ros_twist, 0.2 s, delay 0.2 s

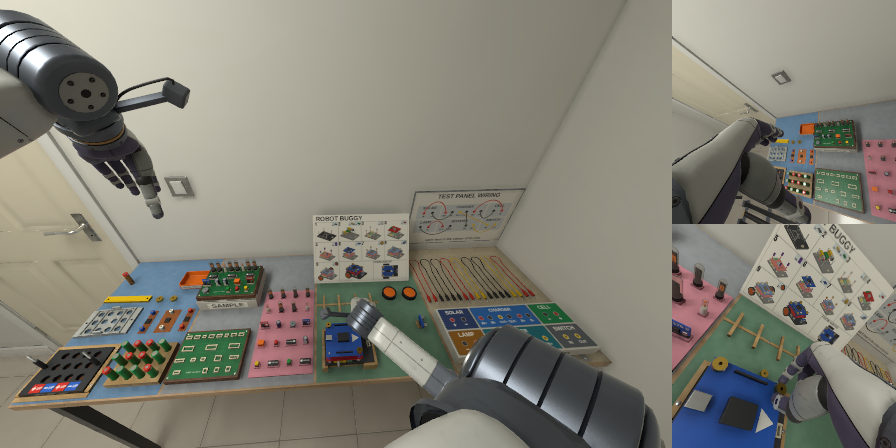R 416 -361 92, 0 0 -100, 72 -69 0, 5, tips 15 33 124, 16 61 125, 6 45 64, -10 42 57, -22 41 52. L 614 -7 589, 0 0 -100, -100 0 0, 96, tips 15 12 123, 21 -106 124, 4 -106 125, -13 -107 122, -28 -104 102. Base. Camera 121 -53 787, 65 -50 -57, -61 -80 0

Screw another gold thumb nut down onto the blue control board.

right_twist: {linear: {x: 0.006, y: -0.003, z: 0.000}, angular: {x: 0.00, y: 0.00, z: -2.05}}
right_gripper: {position: 0.000}
right_thumb: {thumb_x: 0.000, thumb_y: 0.000, thumb_z: 0.000}
right_index: {index_x: 0.000, index_y: 0.000, index_z: 0.000}
right_middle: {middle_x: 0.000, middle_y: 0.000, middle_z: 0.000}
right_ring: {ring_x: 0.000, ring_y: 0.000, ring_z: 0.000}
right_little: {little_x: 0.000, little_y: 0.000, little_z: 0.000}
left_twist: {linear: {x: 0.000, y: 0.000, z: 0.000}, angular: {x: 0.00, y: 0.00, z: 0.00}}
left_gripper: {position: 0.096}
left_thumb: {thumb_x: 0.000, thumb_y: 0.000, thumb_z: 0.000}
left_index: {index_x: 0.000, index_y: 0.000, index_z: 0.000}
left_middle: {middle_x: 0.000, middle_y: 0.000, middle_z: 0.000}
left_ring: {ring_x: 0.000, ring_y: 0.000, ring_z: 0.000}
left_little: {little_x: 0.000, little_y: 0.000, little_z: 0.000}
cmd_vel: {linear: {x: 0.000, y: 0.000}, angular: {z: 0.00}}
